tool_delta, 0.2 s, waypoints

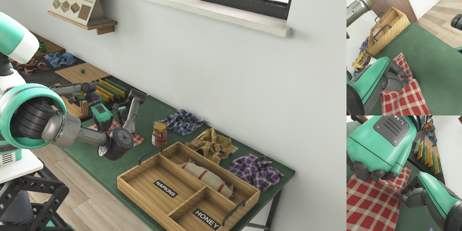R -209 855 1299, 1 100 0, -68 1 74, 0, tips 15 37 125, 17 51 125, 7 45 63, -10 43 56, -22 42 51. L -296 853 1216, -1 100 0, -71 0 71, 0, tips 15 -39 125, 16 -54 126, 6 -45 63, -10 -43 56, -22 -42 51. Base. Camera 888, 2 52 85, 100 -5 0

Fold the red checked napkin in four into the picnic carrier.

R500500472500500500500t502521492i503480491m500499501r500500500l500500500 L500500472501500499500t503481492i504521491m500500500r500501501l500500500 B500500500
